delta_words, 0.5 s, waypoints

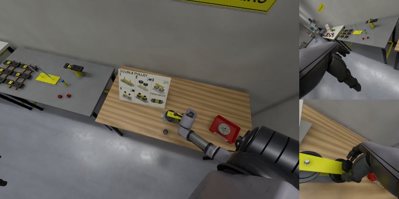R 279 915 302, 1 100 -1, 61 0 79, 50, tips 15 14 124, 23 79 125, 5 79 125, -11 40 65, -27 38 58. L -606 570 -39, 0 100 0, 69 0 -73, 96, tips 15 12 123, 26 -105 124, 5 -106 125, -16 -106 122, -40 -102 103. Base. Camera 1883, 0 90 44, 100 0 0

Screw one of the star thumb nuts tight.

R right 2 near 2 ccw 59 tipleft 1t500501500i500500500m500500500r500500501l500500501 L right 0 B500500500
